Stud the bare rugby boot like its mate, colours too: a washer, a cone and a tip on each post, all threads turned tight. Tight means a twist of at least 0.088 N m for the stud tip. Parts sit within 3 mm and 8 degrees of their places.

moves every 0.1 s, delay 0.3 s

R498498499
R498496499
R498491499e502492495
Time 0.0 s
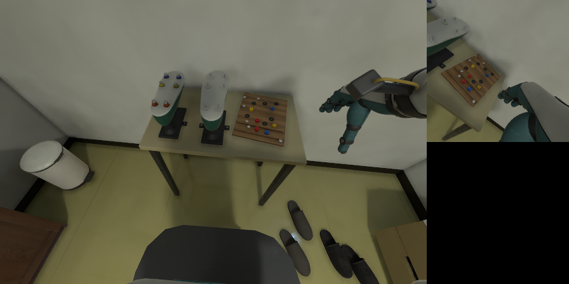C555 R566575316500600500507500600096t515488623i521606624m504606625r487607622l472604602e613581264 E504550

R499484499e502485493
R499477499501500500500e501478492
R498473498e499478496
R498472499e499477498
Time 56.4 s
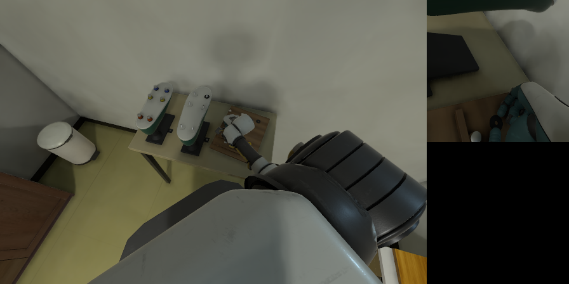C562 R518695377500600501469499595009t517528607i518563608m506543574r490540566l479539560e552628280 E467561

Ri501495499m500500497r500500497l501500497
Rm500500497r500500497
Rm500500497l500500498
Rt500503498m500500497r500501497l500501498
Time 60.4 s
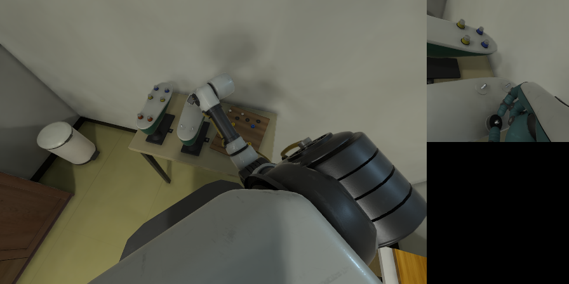C562 R488652380500600500450500587009t519529607i518563608m506544564r490542557l478541552e532627291 E467561

hold
hold
hold
hold
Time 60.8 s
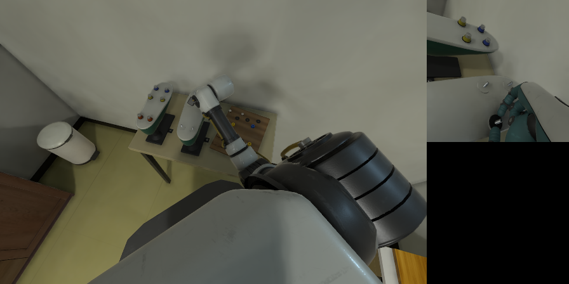C562 R488653380500600500450500587009t518529607i518563608m506544564r490542557l478541552e532628291 E467561

R500498498
hold
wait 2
Rt499501500i500497499
Rt500500501i500499500
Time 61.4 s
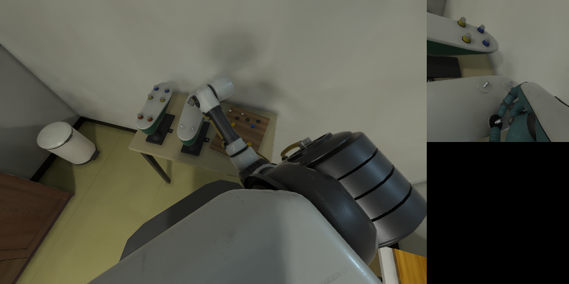C562 R488653380500600500450500587009t518529607i518563608m506544564r490542557l478541552e533628290 E467561

Rt500498500i500502500
Rt500495500i500505500
Rt499494500i499507499m500500502r500500502l500500502
Rt499497500m500499505
Rm500499507r500498506l501497503
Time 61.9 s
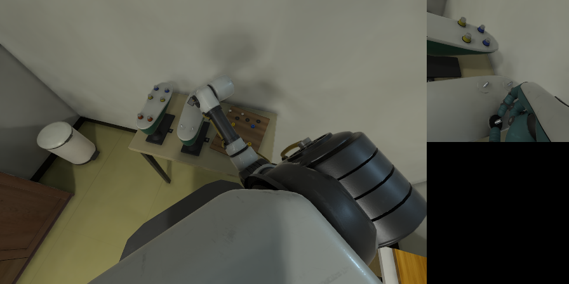C562 R488653380500600500450500587013t518527607i518565608m506544564r490542557l478541552e533628290 E467561

R499499499t500500499m500500506l501498503
R501493500m500500504r500500503l501499503
R504482501m500500503r500500502l500500502
R515477505r500500502l500500502
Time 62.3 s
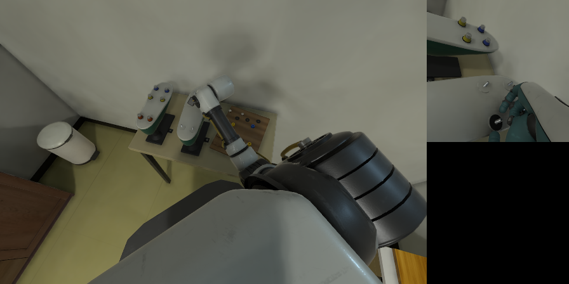C562 R488653380500600500450500587018t517524607i517570607m506543571r490541562l479539555e533628290 E467561

R530482510
R542496515500501499500r500500502l500500501
R545511516l500500501
R541525514500501500500
